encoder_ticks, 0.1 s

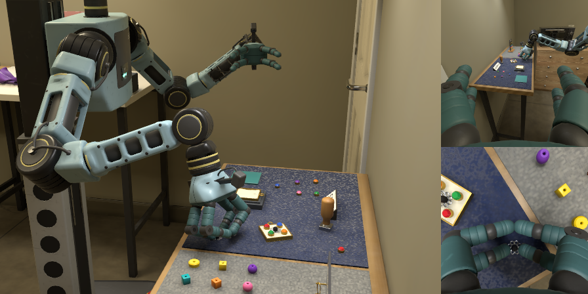R joints -16 48 32 111 -140 94 -53, 393 -551 4, 27 -26 -93, -70 -72 0, 0, tips 19 -7 108, 19 7 108, -19 13 110, -19 -13 109. L joints 30 19 -2 98 -74 88 -145, 482 89 227, -1 -100 -7, -100 2 -4, 112, tips 19 66 131, 19 -66 131, -19 -66 131, -19 66 131. Torso joints 654. Camera 389 -1342 467, -1 94 -33, 100 1 0
1861,2595,2410,3309,454,3112,1446,0,19,-7,108,19,7,108,-19,13,110,-19,-13,109,2393,2266,2024,3167,1206,3053,401,112,19,66,131,19,-66,131,-19,-66,131,-19,66,131,654

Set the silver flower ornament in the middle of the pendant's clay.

1872,2615,2425,3325,483,3144,1435,0,19,-7,107,19,5,107,-19,8,107,-19,-8,106,2393,2266,2024,3167,1206,3053,401,112,19,66,131,19,-66,131,-19,-66,131,-19,66,131,654
